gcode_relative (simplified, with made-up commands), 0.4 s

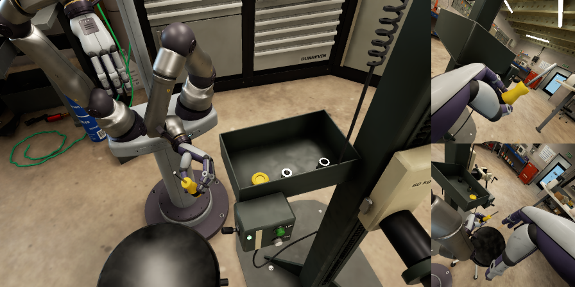R 309 -89 1255, 0 0 -100, 99 16 0, 106, tips 16 -12 136, 28 115 137, 5 116 138, -18 116 134. L 532 17 975, 86 -41 -30, -47 -86 -20, 21, tips 16 -28 136, 24 -66 138, 6 -65 137, -13 -64 134. Camera 1006 -36 1681, -64 18 -75, 35 93 -8

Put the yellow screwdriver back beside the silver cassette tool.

T2 G91 G1 X-62.6 Y6.5 Z67.7 A3.9 B3.7 C-14.3 S6.7
